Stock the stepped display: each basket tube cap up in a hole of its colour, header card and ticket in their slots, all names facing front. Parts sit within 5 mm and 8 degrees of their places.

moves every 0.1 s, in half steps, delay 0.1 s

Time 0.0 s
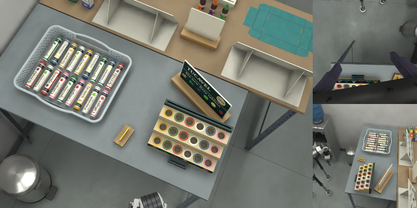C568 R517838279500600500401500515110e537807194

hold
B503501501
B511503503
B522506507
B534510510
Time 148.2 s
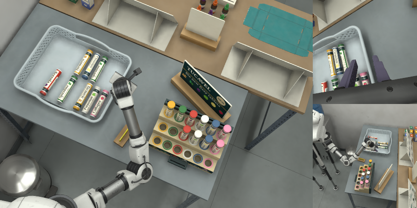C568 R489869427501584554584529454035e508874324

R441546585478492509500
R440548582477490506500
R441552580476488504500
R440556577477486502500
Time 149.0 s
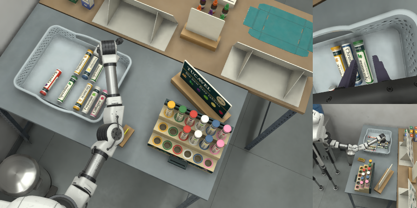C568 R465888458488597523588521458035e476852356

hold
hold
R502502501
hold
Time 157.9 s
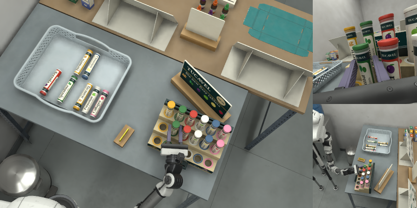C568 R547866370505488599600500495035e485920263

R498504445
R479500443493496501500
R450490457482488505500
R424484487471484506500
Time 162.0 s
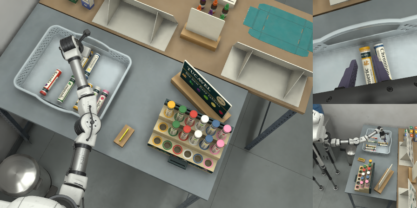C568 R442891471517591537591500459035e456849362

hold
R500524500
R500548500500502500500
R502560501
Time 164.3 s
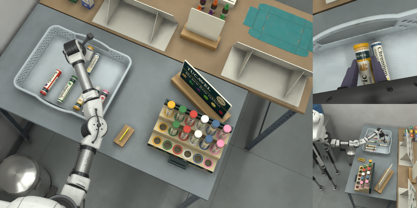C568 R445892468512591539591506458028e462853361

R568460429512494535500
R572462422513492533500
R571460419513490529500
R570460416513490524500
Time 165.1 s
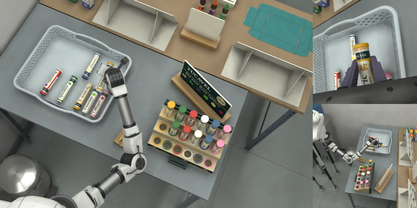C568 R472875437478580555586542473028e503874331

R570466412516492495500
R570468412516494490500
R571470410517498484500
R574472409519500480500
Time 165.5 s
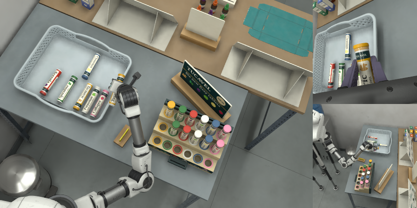C568 R486868418479574563590541482028e511881315

R575476410520504478500
R577478411520506477500
R582480411521510475500
R583482412522514473500
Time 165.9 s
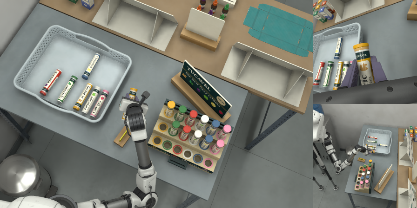C568 R501863400493567574595528484028e515888296

R583486414522518473500
R582488415522520473500
R582490420522522473500
R581490422522524473500
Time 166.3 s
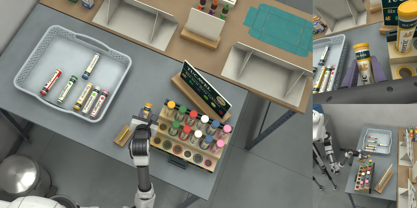C568 R518861382514554583596513475028e512897278

R574492431520522477500
R561494443516520481500
R541498462511514487500
R520498483
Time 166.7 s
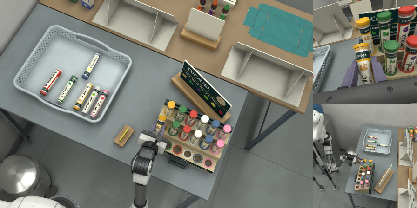C568 R532859369534539585592502462028e502908266

hold
hold
hold
R498500499501500498500
R500500500503500499500
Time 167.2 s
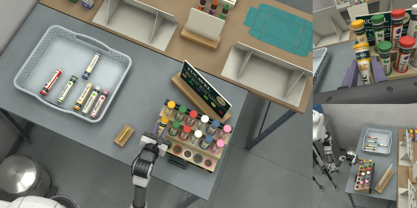C568 R533859367536538585592501461028e500909265

R502496505513500495500
R505490509525500490500
R504488511532500485500
R505486512537500485500
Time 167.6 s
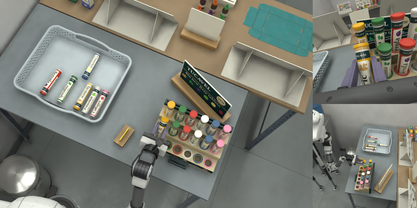C568 R533858368537529588592501461028e494914265

R505486513539500484500
R505486512539500484500
R504486511539500484500
R505488512537500485500
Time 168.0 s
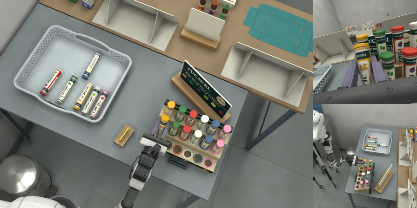C568 R534856371539501592592500461028e478924269

R508496520531500486500
R513508529525500490500
R514514531
R511514528505502498500
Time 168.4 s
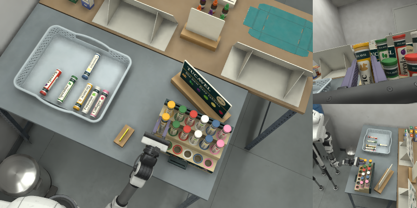C568 R536855375538477590592500461028e468928272

R509510522
R507506517500500500500
R505504509
hold
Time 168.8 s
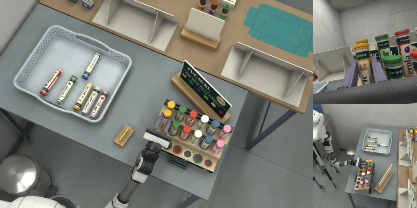C568 R538857380538475589592500461028e469927273

R495504493506500496500
R492506485514500494500
R492514480519500494500e454514493
R494520481519498494500e456512494
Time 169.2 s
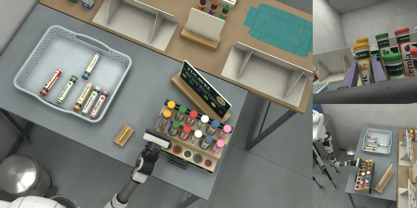C568 R537858379537470588592499461028e466928272

R497528487511488496500e478504491
R497528496503478499500e505498485
R498524499500472500500e529492477
R498516499500474500500
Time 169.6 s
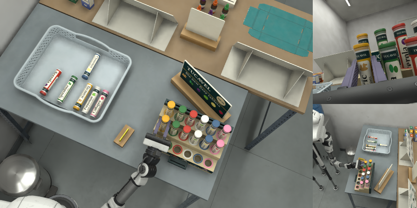C568 R536863376530461587595500468028e461929271

R498508499500482500500
hold
hold
hold
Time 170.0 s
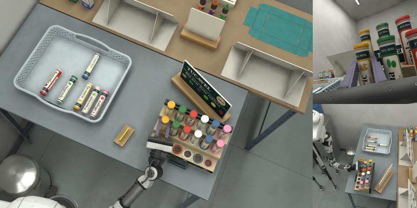C568 R536865376518461590598500480028e466928268

R500502500498500499510
R502502501498500499507
hold
hold
R498502495
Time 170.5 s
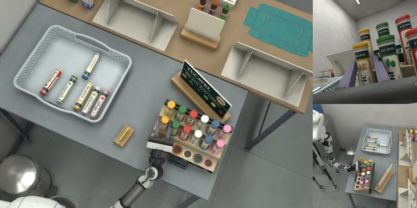C568 R536865376518461590598500480035e466928268

R495506482
R493514465
R491522451
R489508437
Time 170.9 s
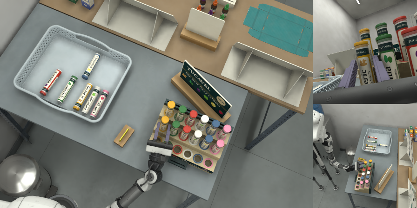C568 R535868371518461590598500480035e461929269

R487478427
R487458427
R487456436
R491470455500500500500
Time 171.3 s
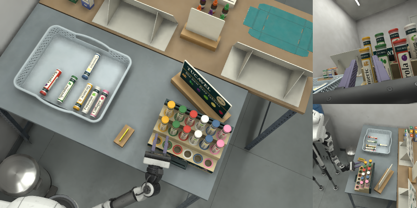C568 R532863357518461590598500480035e449931277

R494486479
R498496495
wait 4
R500498500
hold
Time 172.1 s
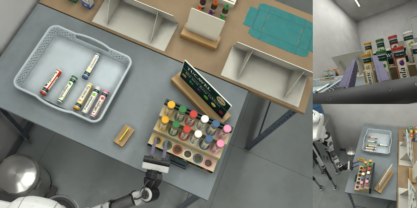C568 R531860353518461590598500480035e448931278

hold
hold
B496501500
B485504501
B471507501
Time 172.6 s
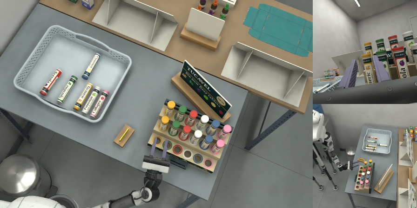C568 R531860353518461590598500480035e448931277

B464508501
B470506501
hold
hold
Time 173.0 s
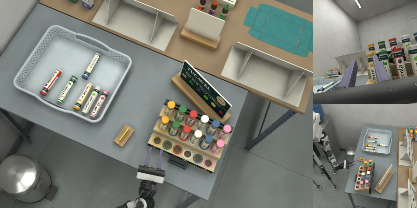C568 R525859341518461590598500481035e442931266

hold
hold
hold
R500500500
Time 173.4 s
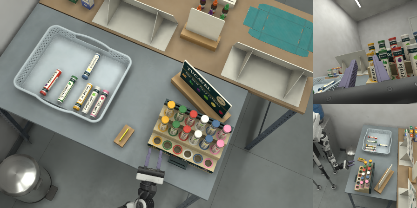C568 R526860342518461590598500481035e442931266

hold
hold
R495500502500498500500
R472504511497488501500
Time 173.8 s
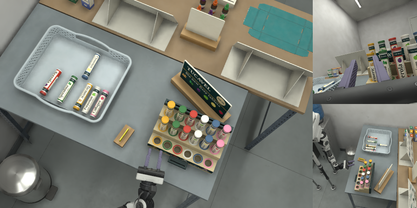C568 R525860342518461590598500481035e442931266

R446506523492476503500
R425508530489468504500
R413508531489464504500
R413506528489462504500
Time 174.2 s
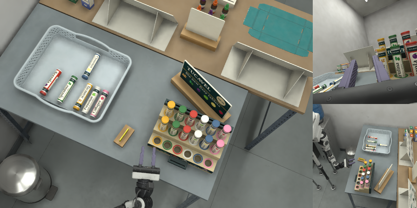C568 R516861346506465594600501494035e442931266

R413504527488460501500
R416500521487460500500
R417498519485462499500
R421496517483462498500e566490452
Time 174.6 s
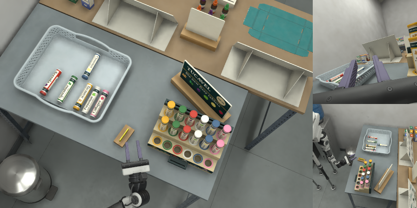C568 R499862351481473594598504521035e444931265

R428496516481462497500
R437496514479464497500
R442492514479466497500
R452490516475468497500
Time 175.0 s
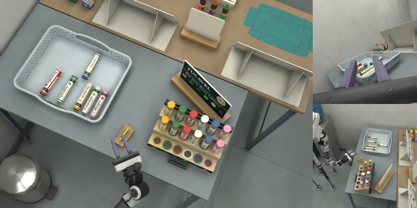C568 R484861355456485589589507545035e460928254

R463488520473472496500
R475486528470476497500
R486482538467478499500
R492476552463482502500
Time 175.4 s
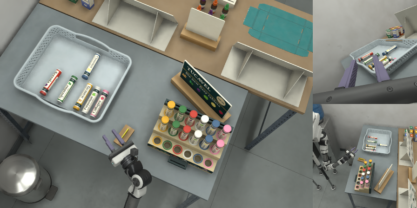C568 R476858359439503579578515560035e485916250

R496472567463488507500
R493470583464492509500
R487470594463494511500
R476472599463496511500
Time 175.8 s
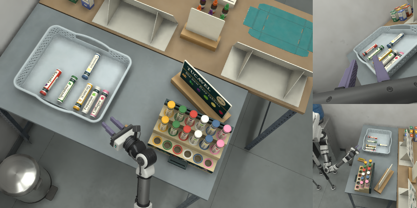C568 R474853372430519569571534562035e507896260

R466478601464496509500
R455486601465498507500
R447496599465500507500
R438508594464500505500
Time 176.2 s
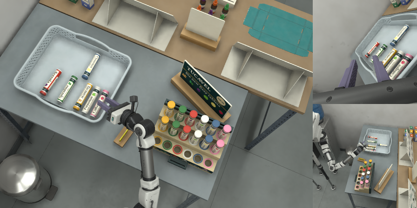C568 R468848393426531560566553553035e516877281

R433518587464500500500
R428530578462500495500
R428540569462502490500
R434548557461504488500
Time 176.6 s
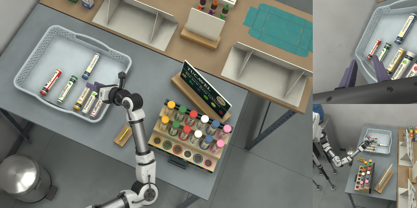C568 R454850411425544549564566538035e514862302

R444556546463504484500
R454560535464504482500
R463562526466506479500
R476562517467508477500
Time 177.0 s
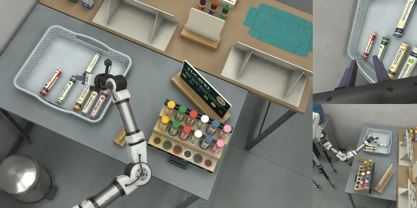C568 R442860421431563536571567519035e506851317

R488562512468508475500
R499560506469510476500
R506558501470510474500
R518554495471512472500
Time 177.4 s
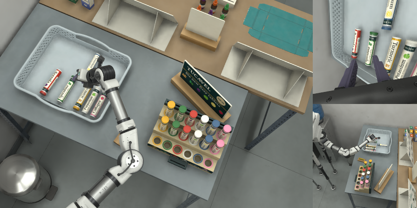C568 R439872424444580523582557500035e498844326

R526550493473512473500
R537544489474514472500
R546540484474514472500
R551532483477516471500
